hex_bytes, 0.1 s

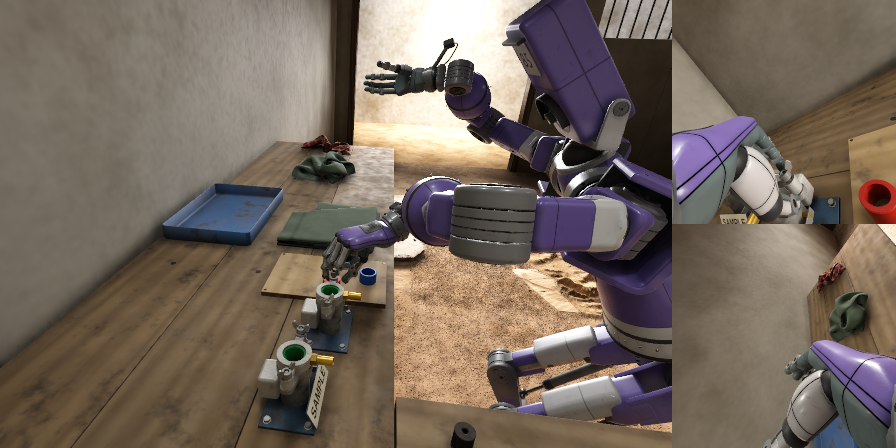R 107 67 1109, -98 -15 -12, -17 39 91, 96, tips 15 -12 123, 21 106 124, 4 106 125, -13 107 122. L 13 419 648, -40 91 -15, 85 42 31, 17, tips 15 -24 124, 15 -69 125, 6 -43 74, -10 -40 66. Base. Camera 520, 1 43 90, 100 -3 0

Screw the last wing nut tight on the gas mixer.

80080080080080080000080080080080080080080080080080080080083D82A7E67F880F809D1E800800800800800800800800800800800800800800800
